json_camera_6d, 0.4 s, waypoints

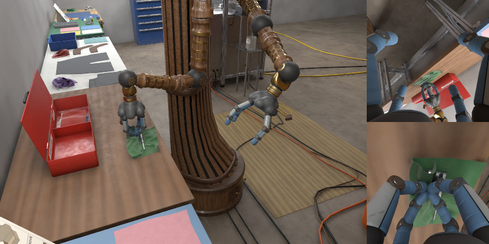R -240 54 1336, 2 87 50, 91 20 -37, 8, tips 0 -16 174, 13 0 173, 1 12 173, -12 -2 173. L 253 30 1131, -54 79 29, 29 50 -82, 160, tips 0 89 179, 90 0 179, 0 -90 179, -90 0 179. Base. Camera 1599, -3 -86 -51
{"right": {"position": [-0.240, 0.054, 1.336], "rotation": [0.423, -0.460, 0.781, 0.906, 0.199, -0.374], "gripper": 0.008, "thumb": [0.000, -0.016, 0.174], "index": [0.013, 0.000, 0.173], "middle": [0.001, 0.012, 0.173], "ring": [-0.012, -0.002, 0.173]}, "left": {"position": [0.253, 0.030, 1.131], "rotation": [0.790, 0.360, 0.496, 0.286, 0.499, -0.818], "gripper": 0.160, "thumb": [0.000, 0.089, 0.179], "index": [0.090, 0.000, 0.179], "middle": [0.000, -0.090, 0.179], "ring": [-0.090, 0.000, 0.179]}, "base": [0.000, 0.000, 0.000]}

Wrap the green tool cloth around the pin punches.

{"right": {"position": [-0.239, 0.054, 1.336], "rotation": [0.423, -0.461, 0.780, 0.906, 0.195, -0.376], "gripper": 0.000, "thumb": [0.000, -0.008, 0.170], "index": [0.001, 0.000, 0.166], "middle": [0.000, 0.000, 0.166], "ring": [-0.001, 0.000, 0.166]}, "left": {"position": [0.252, 0.029, 1.132], "rotation": [0.794, 0.354, 0.494, 0.283, 0.505, -0.816], "gripper": 0.159, "thumb": [0.000, 0.090, 0.179], "index": [0.090, 0.000, 0.178], "middle": [0.000, -0.089, 0.178], "ring": [-0.090, 0.000, 0.178]}, "base": [0.000, 0.000, 0.000]}
